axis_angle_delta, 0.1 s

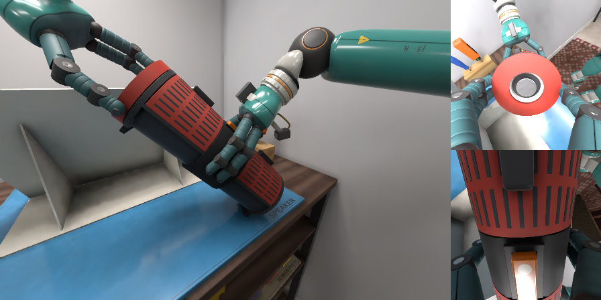R 467 -40 957, -1 70 -72, -100 -1 1, 104, tips 0 -61 146, 12 60 147, -12 60 147. L 467 74 1073, 0 -72 -70, -93 24 -26, 101, tips 0 61 146, 12 -57 147, -12 -57 147. Base. Head -9 23. Camera 200 -15 1078, 91 -15 -39, -16 -99 0

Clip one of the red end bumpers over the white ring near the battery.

right position: 0.0 -0.1 0.3; rotation: -0.06 0.05 -1.00 0.1; gripper: 8.9; thumb: 0.0 3.8 -0.1; index: 0.0 -3.0 0.0; middle: 0.0 -3.1 0.0
left position: -0.1 -0.1 -0.1; gripper: 8.6; thumb: 0.0 -3.7 -0.2; index: 0.0 3.0 -0.1; middle: 0.0 3.0 -0.1
base: 0.0 0.0 0.0
